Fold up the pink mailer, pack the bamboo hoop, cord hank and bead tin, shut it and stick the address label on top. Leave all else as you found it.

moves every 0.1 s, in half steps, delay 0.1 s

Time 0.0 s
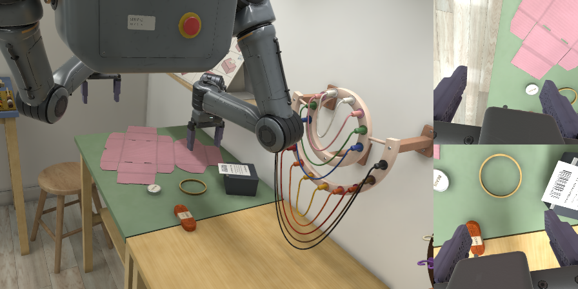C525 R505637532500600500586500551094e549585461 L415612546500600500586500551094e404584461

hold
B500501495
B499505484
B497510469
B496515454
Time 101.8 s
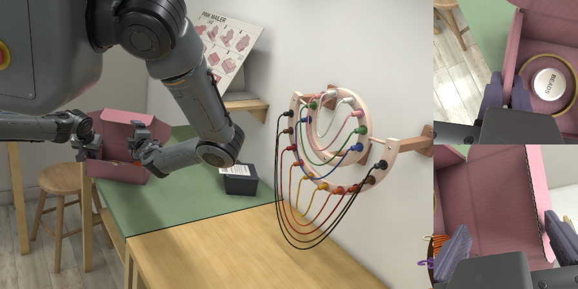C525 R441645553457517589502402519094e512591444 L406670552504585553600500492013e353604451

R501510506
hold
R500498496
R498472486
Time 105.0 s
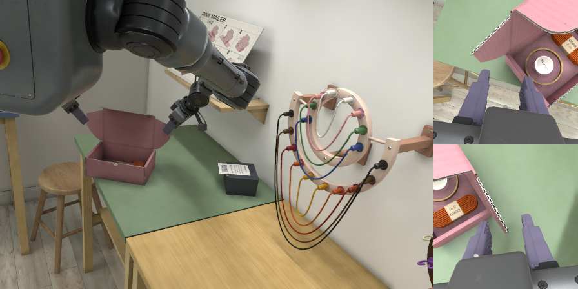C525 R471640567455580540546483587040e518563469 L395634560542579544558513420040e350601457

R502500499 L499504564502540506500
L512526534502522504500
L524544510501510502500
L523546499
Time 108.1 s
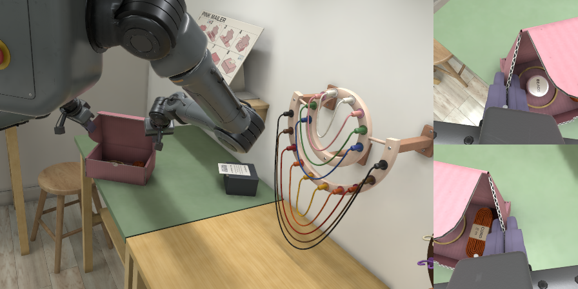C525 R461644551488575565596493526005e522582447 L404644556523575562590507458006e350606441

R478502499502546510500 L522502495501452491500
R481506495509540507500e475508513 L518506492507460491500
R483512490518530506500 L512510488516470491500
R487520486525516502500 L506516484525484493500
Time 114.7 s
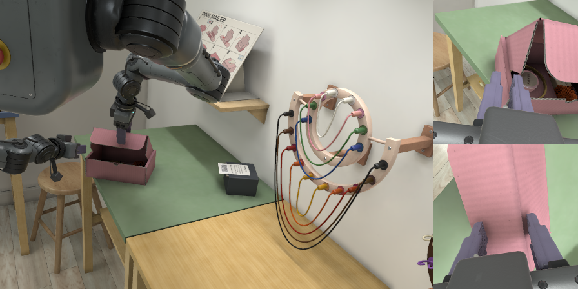C525 R436640540491596528507473596052e501564478 L400654537529540587596490473014e324603430

L495510559489512494500
L516516558494506496500
L532518539
L529520516
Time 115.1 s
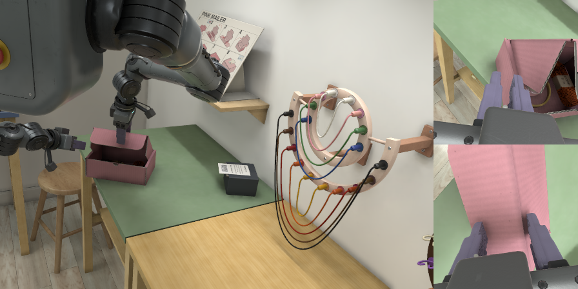C525 R435640540491596528507473596052e501564478 L398657547539547579592483465014e321600440

L510518504
L500516500
L501516497
hold
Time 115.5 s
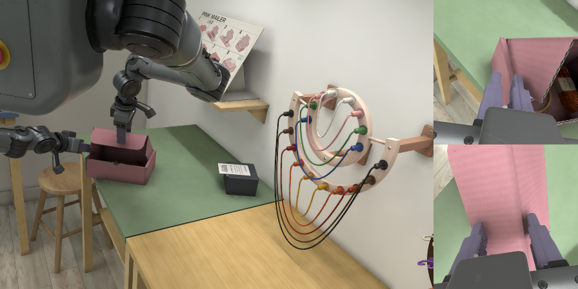C525 R436640540491596528507473596052e501564478 L402660549539547579592483465014e326601442

L501510497
hold
hold
R501514506506500499500
R503526512513500499500
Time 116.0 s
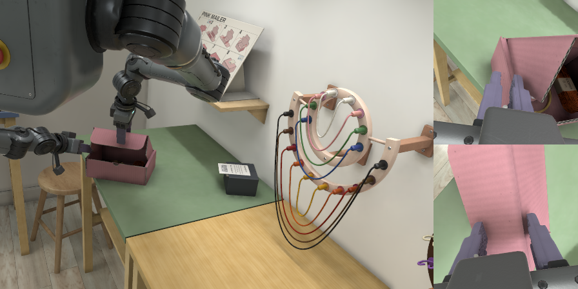C525 R435641541492595529507472596052e501564478 L402661549540546580592482465014e326602442

R504532509517500499500 L501510497
R502532506519500498500
R502532504519500498500
R501530502520500500500
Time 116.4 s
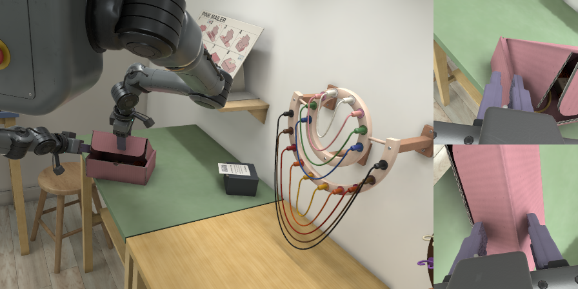C525 R436647543493591541507460591052e504567475 L402661550540546580592482465014e326602442

R501530497517500499497
R504530494514500498509
R501532493514500498500
R501532493511500500500
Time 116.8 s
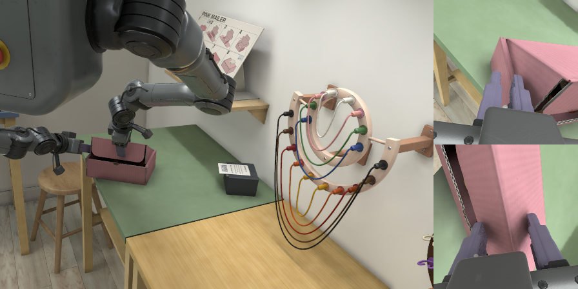C525 R436653542493585552507448585051e507570472 L402660550540546580592482465014e326602442

R499522492495500498500
R498510494477502497500 L501510497497502503500
R493506494471502497500
R492506492469502498500
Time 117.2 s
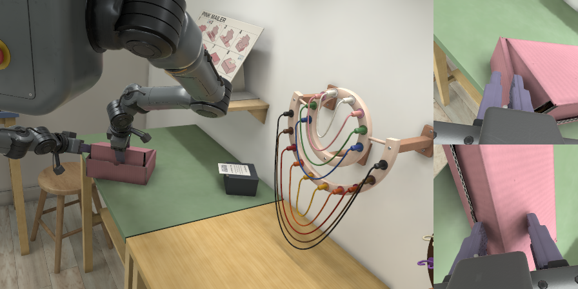C525 R435656541496589546507454589052e504572472 L402661550540546579592482464014e326601442

R493508490468502496500
R492510486469502498500
R493520483476500499500
R498528486485500500500
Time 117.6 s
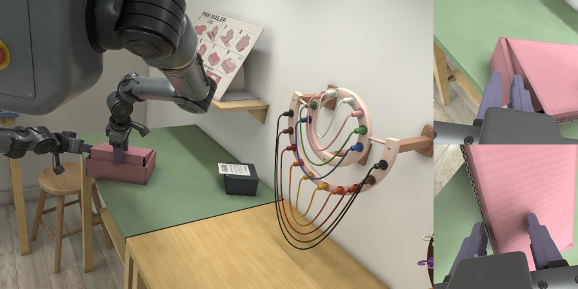C525 R434658539498597526508474596052e494572476 L402660550540546579592482464014e326601442

R500530489
R499528494
R500518496498500501500
R500508496
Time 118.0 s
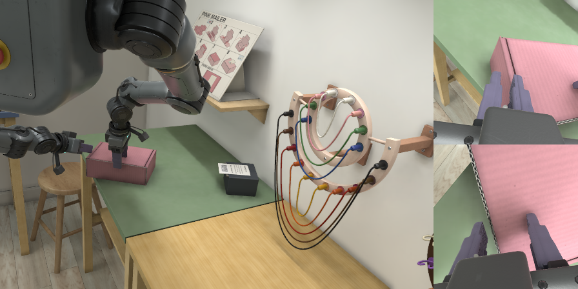C525 R434664538498598522507479597052e490573476 L402660550540546579592482464014e326601442

hold
hold
R501480497498500501482 L501488497499500503486
R506458498503498501500e523484508 L504466498499504507500
R527450502519496505500 L509462507498516520500
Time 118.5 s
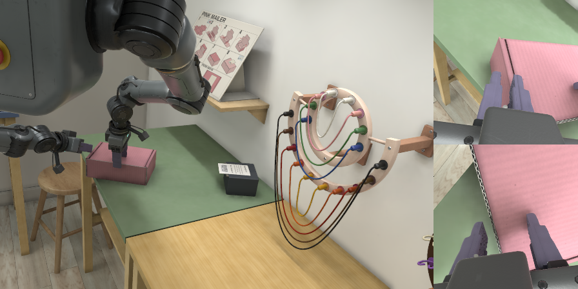C525 R434661537497598521507479598052e490573476 L402659549540547579592483463014e325601442

R548458499536492513500 L513474514495526535500
R561474491545490518500 L515486515493532540500
R565484490549490518500e636504401 L514496513492534543500
R565488490551490517500e612516385 L511500515495534544500
